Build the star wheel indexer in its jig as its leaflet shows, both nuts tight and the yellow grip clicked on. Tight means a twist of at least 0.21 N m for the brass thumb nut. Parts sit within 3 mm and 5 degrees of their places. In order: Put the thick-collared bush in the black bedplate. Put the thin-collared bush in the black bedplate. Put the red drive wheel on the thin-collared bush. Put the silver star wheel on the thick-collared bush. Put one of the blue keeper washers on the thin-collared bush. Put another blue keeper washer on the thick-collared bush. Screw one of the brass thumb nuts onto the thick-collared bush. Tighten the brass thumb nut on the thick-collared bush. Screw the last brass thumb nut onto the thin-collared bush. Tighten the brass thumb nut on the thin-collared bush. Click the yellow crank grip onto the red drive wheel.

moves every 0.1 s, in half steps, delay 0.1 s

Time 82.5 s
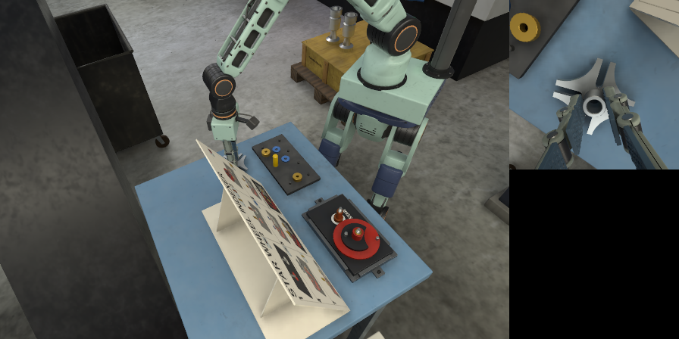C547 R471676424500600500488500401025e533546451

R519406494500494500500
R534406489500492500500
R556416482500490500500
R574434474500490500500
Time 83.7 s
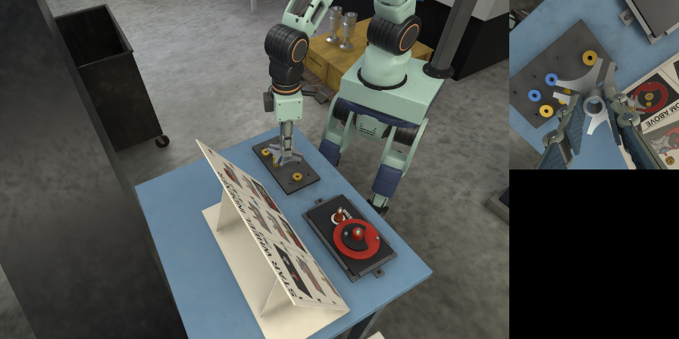C547 R515648401500600500510500401025e564528454

R565492421500490498500e514504471
R565494417500490498500
R564500415498490500500
R563510418498490500500
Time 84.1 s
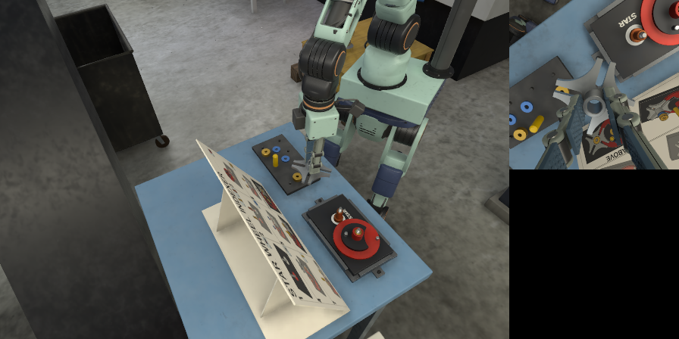C547 R530647384500600501518501402025e567529446

R559526429500492498500
R549538443500494498500
R532538465498496500500
R517530484
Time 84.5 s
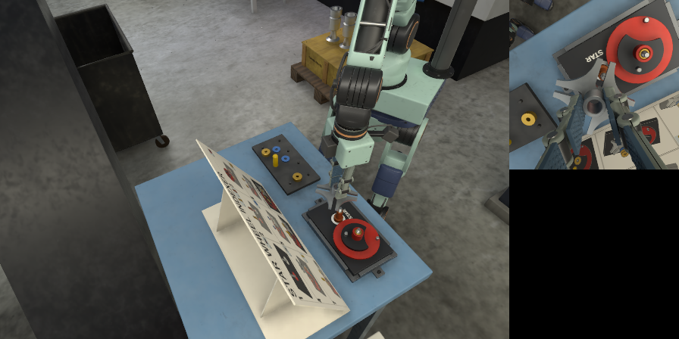C547 R542654370500600501524501403025e566534437

R507516496
hold
hold
hold
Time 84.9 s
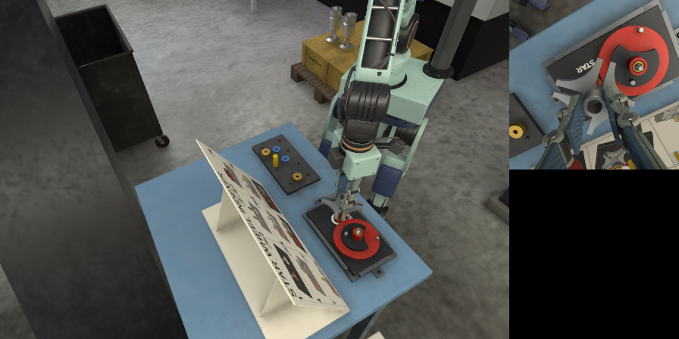C547 R543657369500600500524500403025e565534436

hold
R498514500
R498530498
R500538498
R500532500500498500500
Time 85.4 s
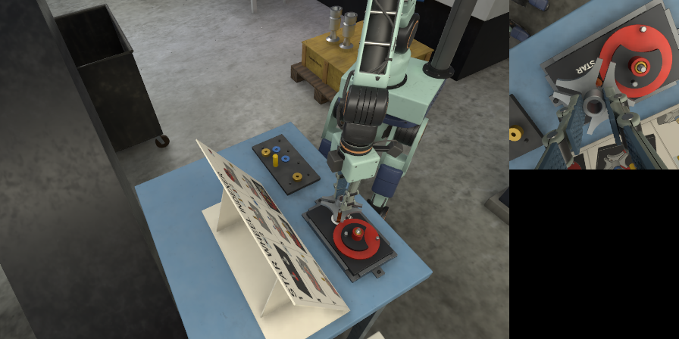C547 R543662369500600500524500403025e564537433

R500528500
R500526500
R500526500
R500524500
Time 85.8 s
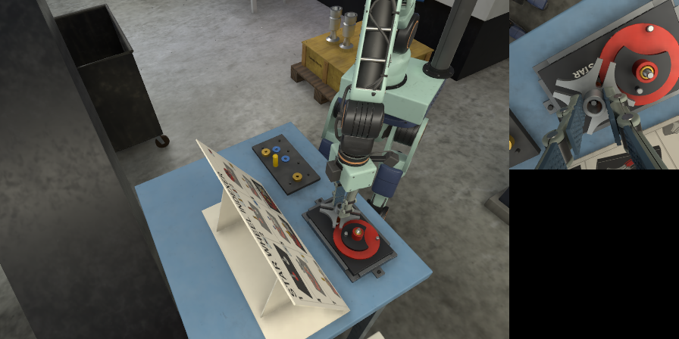C547 R543669369500600501525501403025e562539430

R500518500
R500514500
hold
hold
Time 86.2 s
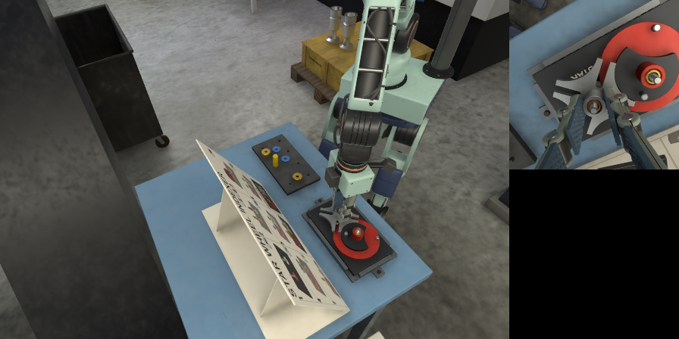C547 R543673369500600500525500403025e561540428

R500502500500500500511
hold
hold
hold
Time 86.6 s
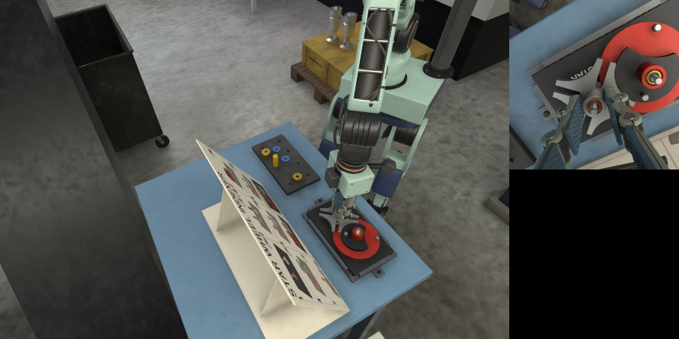C547 R543673369500600500525500403036e561541428

hold
hold
R500484500
R500466502500500500503
R499448504
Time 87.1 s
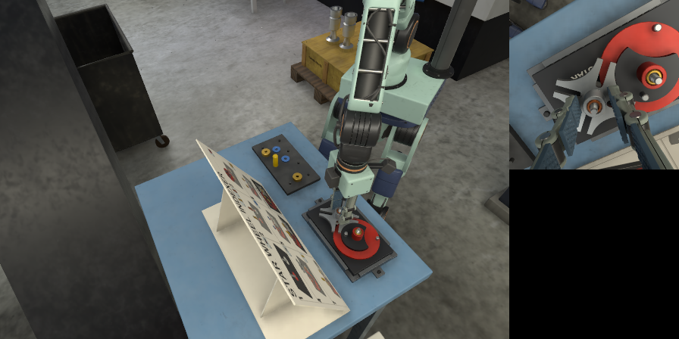C547 R543670369500600500525500403037e562539430

R494440511502502500500
R481444535500504500500
R467458560500508498500
R457474580500512498500
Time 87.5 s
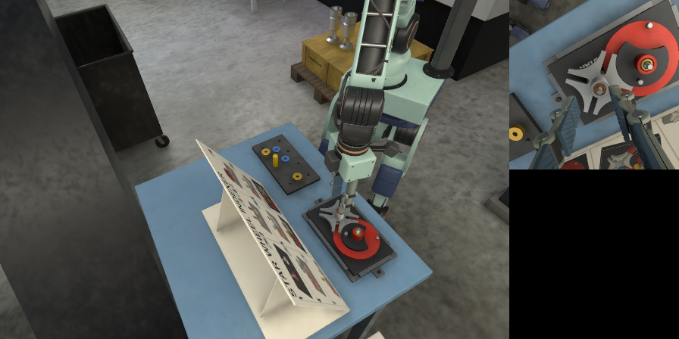C547 R540659374500600500523500403039e564533440

R451486590502514500500
R450496594502516500500
R450502594500516500500
R450508592500516500500
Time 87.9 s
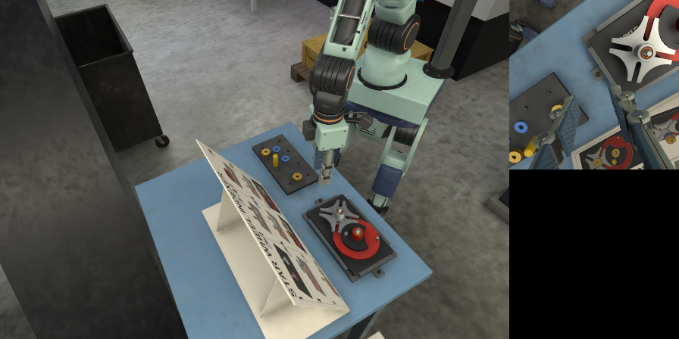C547 R529656394500600500512500401039e565528451

R450514592502516502500
R450518592502516502500
R450520592502516500500
R450522594500518500500e485502515
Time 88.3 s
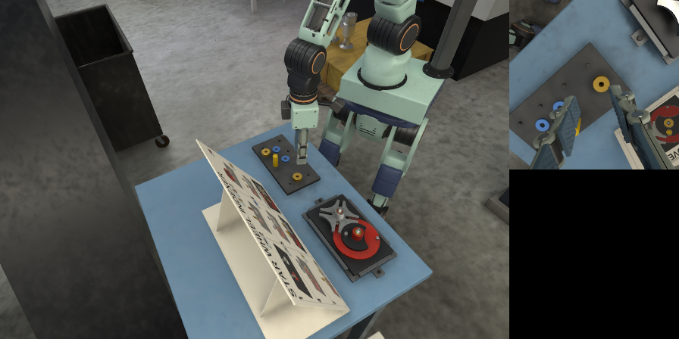C547 R518659414500600500500500400039e563527457

R453528589500516500500
R456536583500514502500
R462542571502510502500
R477540546502506500500
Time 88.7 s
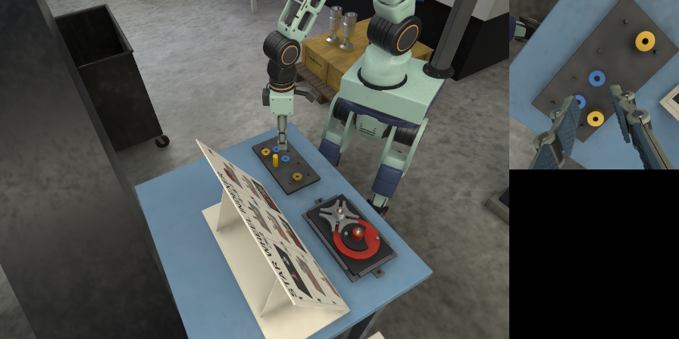C547 R508666432500600499488499401039e556529460

R488534521
R495520505
hold
R500500500500500502500
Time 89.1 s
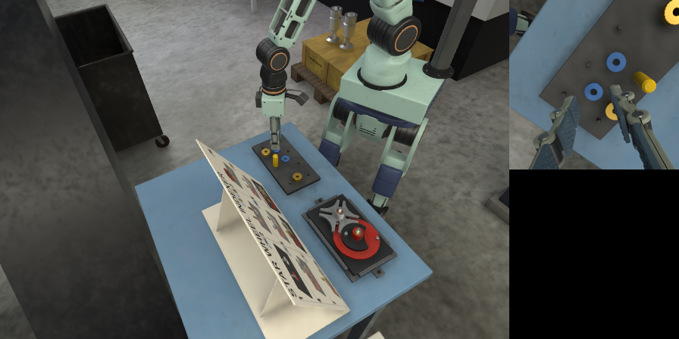C547 R505672437501600500487500401039e552531459

R500498500
R500500500
R502510500
R502520500
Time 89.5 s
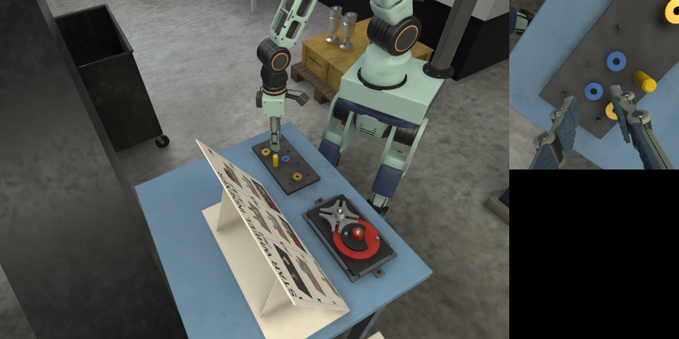C547 R505672437500600500487500401039e552531459

R500528500
R500532500
R500528500
R500518500
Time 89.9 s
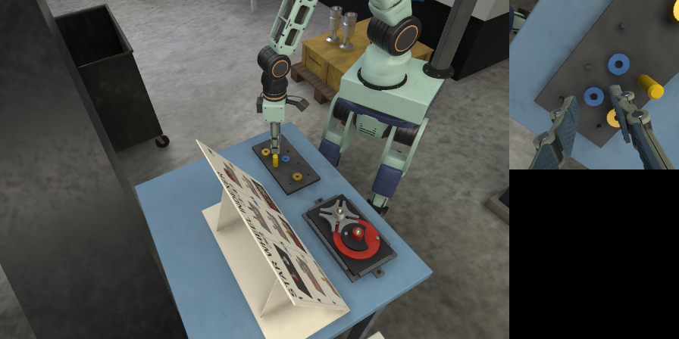C547 R505679437500600500487500401039e547534457

R500508502
hold
R500500500
R500500500500500500460
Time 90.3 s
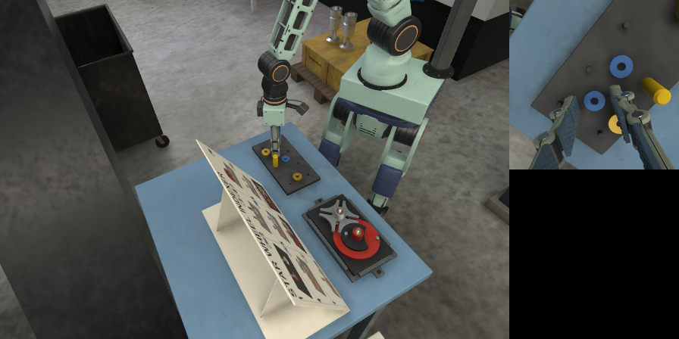C547 R505680437500600500487500401040e547535457

hold
hold
hold
hold
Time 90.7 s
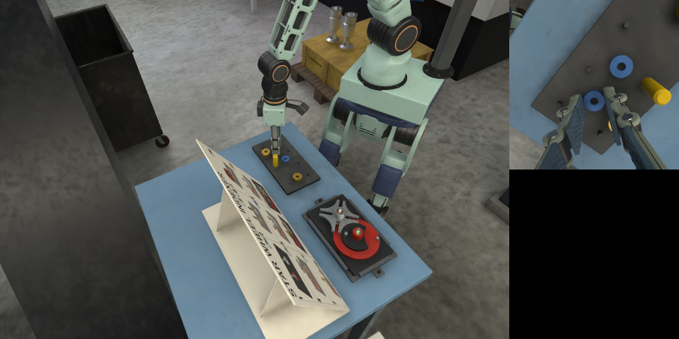C547 R505680437500600500487500401025e547535457

hold
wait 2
R500484500
R502466498
R508448488
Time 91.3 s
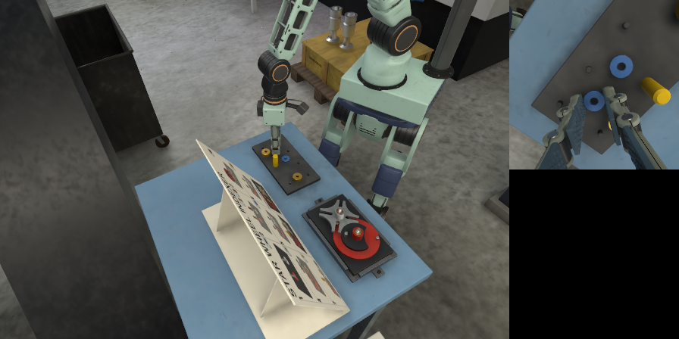C547 R505679437500600500487500401025e548534457

R513440475
R526442450
R540450424
R545460413
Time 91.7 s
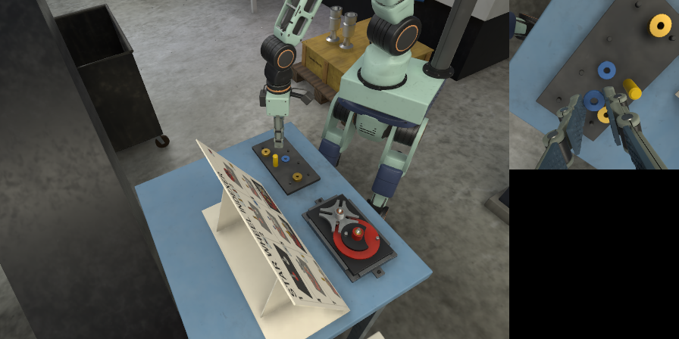C547 R509667431500600500487500401025e558529459

R549466408
R550472406
R548474406
R549476408
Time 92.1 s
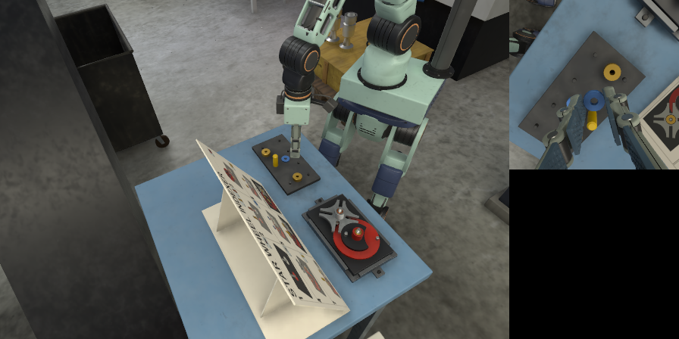C547 R521658409500600501487501401025e566527454

R550476408
R550478406
R550480404
R548486404
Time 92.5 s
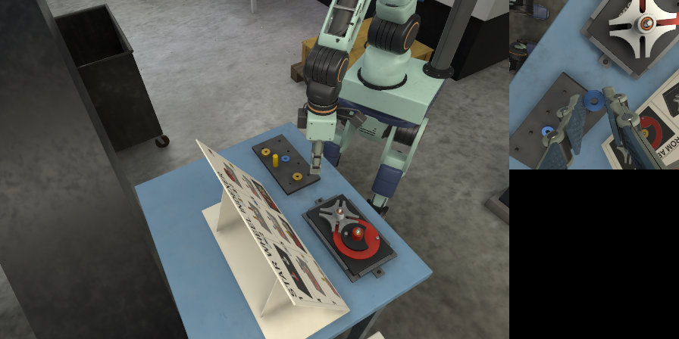C547 R532653388500600501487501401025e567529447

R548490404e508518449
R551496402
R552502404
R547514411
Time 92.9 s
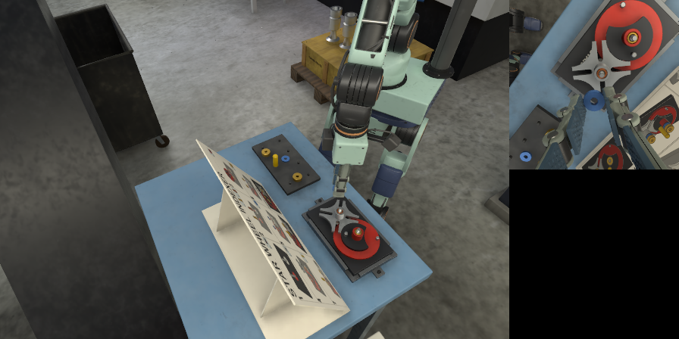C547 R541651370500600501487501401025e569532438

R541524422
R526532450
R514530477
R503518493
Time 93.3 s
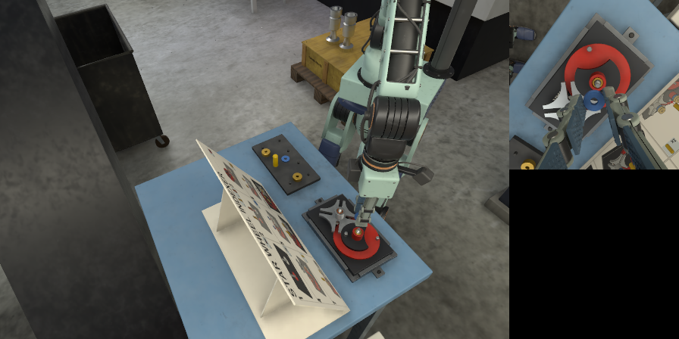C547 R551657354500600501487501401025e568540425

hold
hold
hold
R500512500
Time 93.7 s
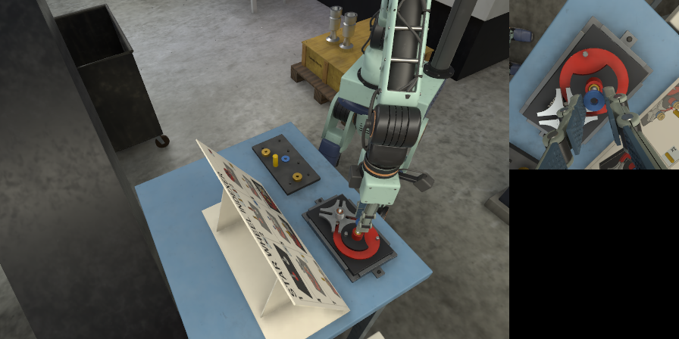C547 R551658353500600500487500401025e568540425

R500524500
R500530500
R498526500
R500522500
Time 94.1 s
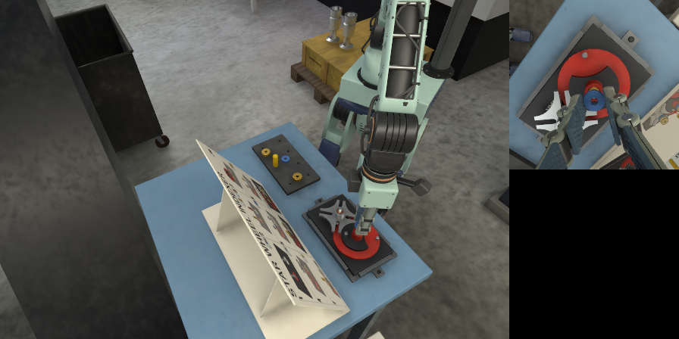C547 R551663353500600500487500401025e567542423

R500518500
R500518500
R500516500
hold
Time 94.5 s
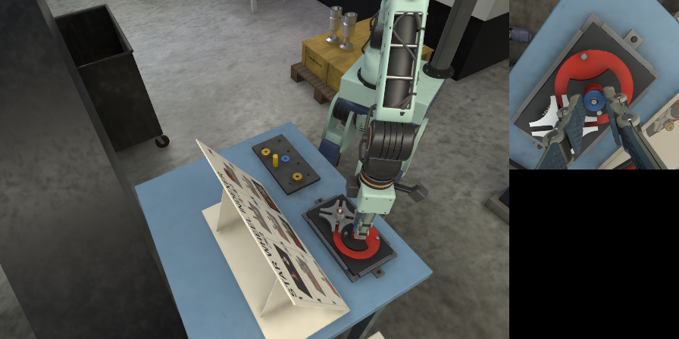C547 R551667353500600500487500401025e567543421

R500502500
hold
hold
R500502500500500500512
hold
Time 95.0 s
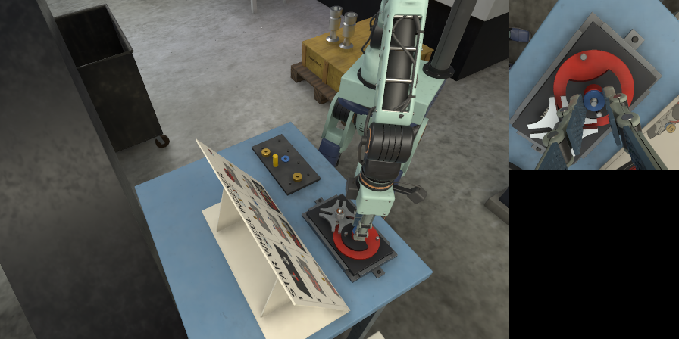C547 R551668353500600500487500401025e567544421

hold
hold
hold
hold
R500484500500500500503
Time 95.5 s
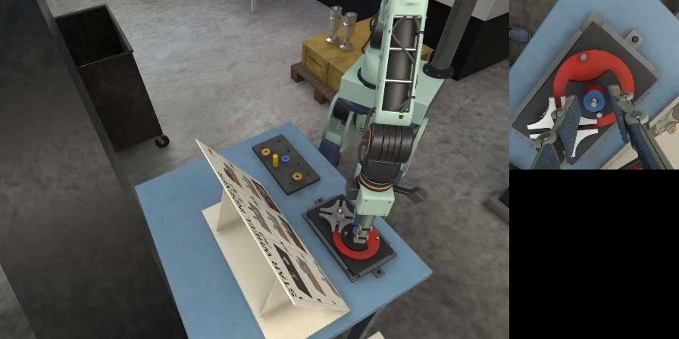C547 R551668353500600500487500401037e567544421

R499466504500502500500
R491454518500508500500
R481452539500516500500
R466458562500534500500
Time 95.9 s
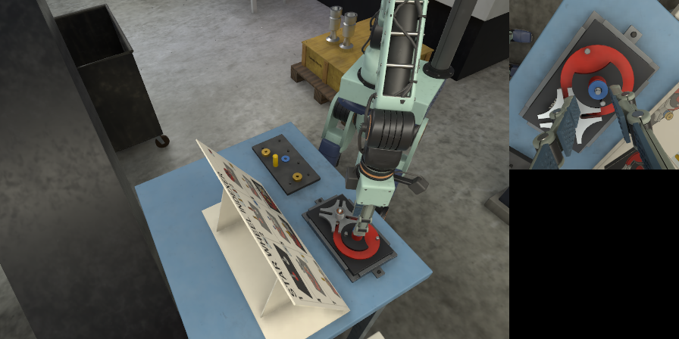C547 R549659357500600500481500402040e568539427

R457470580502552500500
R453482589502562500500
R451488592500566500500
R453492591500566500500
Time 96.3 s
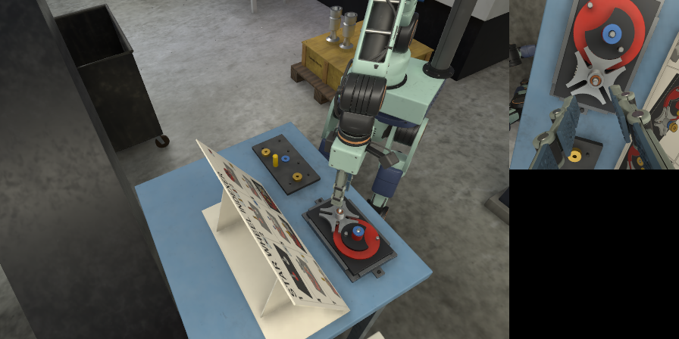C547 R539654376500600500441500419040e570531439

R453494591502566500500
R453500589502564500500
R453506589502564500500
R453508591502566500500
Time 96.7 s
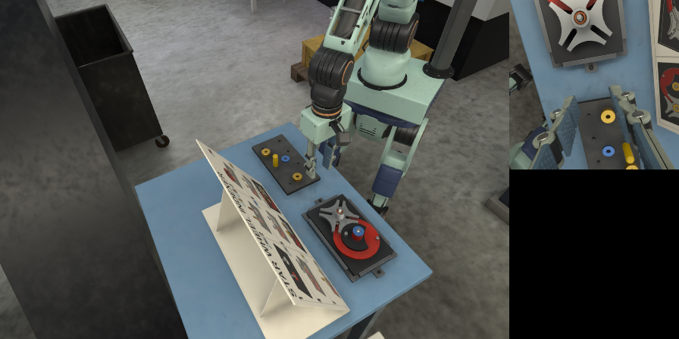C547 R528654395500600500409500458040e571528448

R453510589500566500500
R451512590500566500500
R455518589502562500500
R458528582502554500500
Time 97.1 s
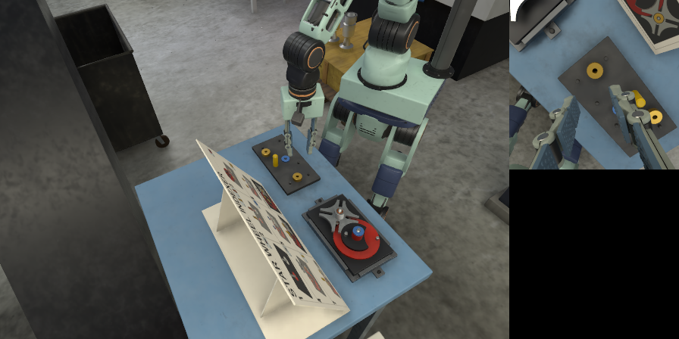C547 R518657415500600499400500506040e569527453

R462536571502542500500
R473538548500524502500
R489534525500510502500
R498520509
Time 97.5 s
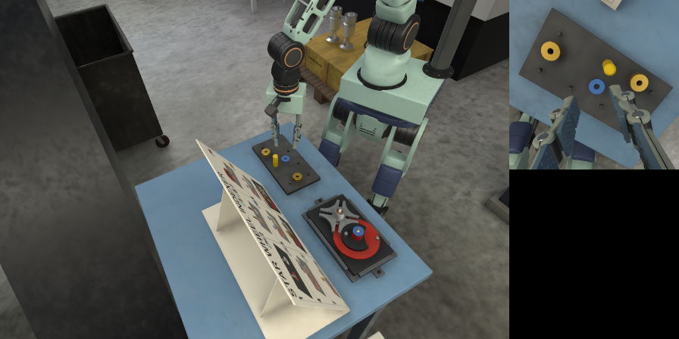C547 R512665426500600499404500527040e564528452

hold
hold
hold
R500516498
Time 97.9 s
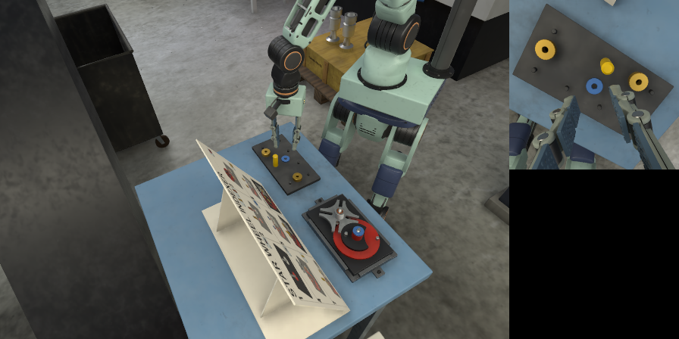C547 R512666426500600500404500527040e563529452

R500534500
R500552500
R500560500500502500500e466526464
R500550500
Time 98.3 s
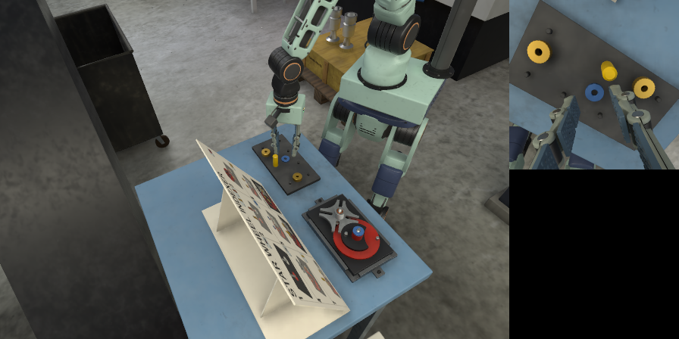C547 R512674426500600500404500527040e559531448

R500532500
R500514502
hold
hold
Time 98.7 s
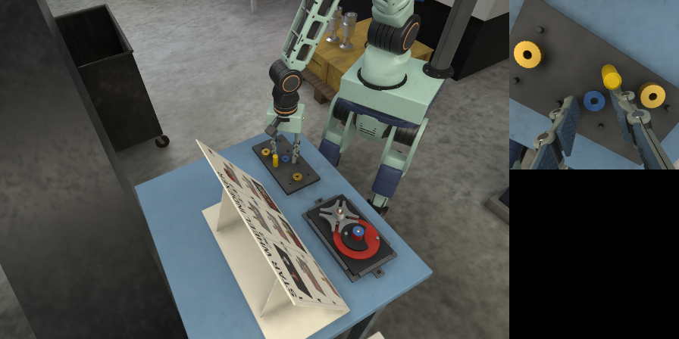C547 R512680426500600500404500528040e554535444

R500500500500500500460
hold
hold
hold
